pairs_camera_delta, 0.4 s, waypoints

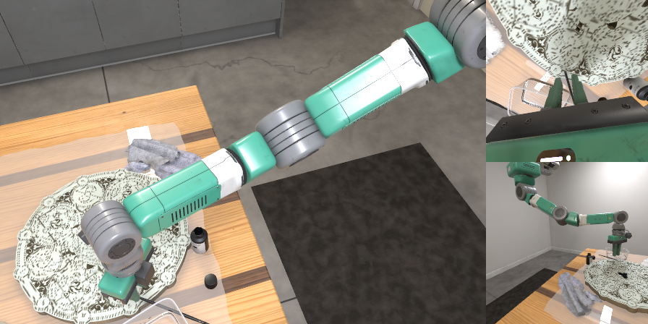R -207 248 851, -1 63 78, 32 -74 60, 19. Base. Camera 884, 1 -63 -78

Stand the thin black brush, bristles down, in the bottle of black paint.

position x=+2 y=+23 z=+23
